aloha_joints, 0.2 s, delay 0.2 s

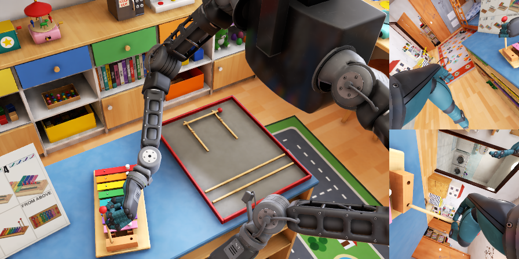R joints 39 25 -79 81 127 25 -152, 620 -4 169, 95 -9 -30, 10 99 3, 0, tips 17 36 106, 19 54 108, 7 45 63, -10 43 56. L joints 33 83 -62 130 30 -52 67, 429 319 239, 0 0 -100, -100 0 0, 96, tips 15 12 123, 21 -106 124, 4 -106 125, -13 -107 122. Torso joints 509. Camera 716 664 1171, -36 -61 -71, -86 50 1
[0.570, 1.446, -1.086, 2.272, 0.525, -0.908, 1.166, 1.00, 0.015, 0.012, 0.123, 0.021, -0.106, 0.124, 0.004, -0.106, 0.125, -0.013, -0.107, 0.122, 0.684, 0.438, -1.378, 1.408, 2.211, 0.440, -2.652, 0.00, 0.017, 0.036, 0.106, 0.019, 0.054, 0.108, 0.007, 0.045, 0.063, -0.010, 0.043, 0.056, 0.509]

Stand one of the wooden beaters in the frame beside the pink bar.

[0.570, 1.447, -1.086, 2.272, 0.525, -0.908, 1.166, 1.00, 0.015, 0.012, 0.123, 0.021, -0.106, 0.124, 0.004, -0.106, 0.125, -0.013, -0.107, 0.122, 0.674, 0.432, -1.372, 1.394, 2.183, 0.435, -2.631, 0.00, 0.018, 0.041, 0.104, 0.020, 0.048, 0.105, 0.007, 0.045, 0.063, -0.010, 0.042, 0.056, 0.509]
